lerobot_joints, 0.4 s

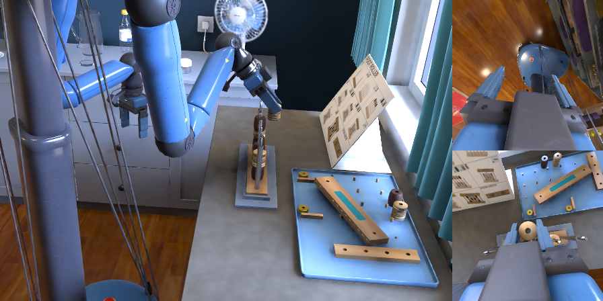R joints -24 7 123 -38 -106 46, 507 -169 239, 49 -43 -76, -66 -75 0, 37. L joints 6 -29 132 0 -103 0, 256 233 64, 0 0 -100, 10 -100 0, 94. Torso joints 744. Base. Camera -476 -1188 832, 55 69 -47, 80 -60 4
{"right_j1.pos": -23.9, "right_j2.pos": 7.0, "right_j3.pos": 123.2, "right_j4.pos": -37.8, "right_j5.pos": -106.2, "right_j6.pos": 46.1, "right_grip.pos": 39, "left_j1.pos": 5.9, "left_j2.pos": -28.6, "left_j3.pos": 131.8, "left_j4.pos": 0.2, "left_j5.pos": -103.1, "left_j6.pos": -0.1, "left_grip.pos": 100, "t1.pos": 743.5, "forward.pos": 0.0, "left.pos": 0.0, "turn_left.pos": 0.0}

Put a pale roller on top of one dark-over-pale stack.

{"right_j1.pos": -30.2, "right_j2.pos": 8.8, "right_j3.pos": 121.6, "right_j4.pos": -40.5, "right_j5.pos": -109.5, "right_j6.pos": 49.9, "right_grip.pos": 29, "left_j1.pos": 5.9, "left_j2.pos": -28.6, "left_j3.pos": 131.8, "left_j4.pos": 0.3, "left_j5.pos": -103.1, "left_j6.pos": -0.2, "left_grip.pos": 100, "t1.pos": 743.5, "forward.pos": 0.0, "left.pos": 0.1, "turn_left.pos": 0.0}
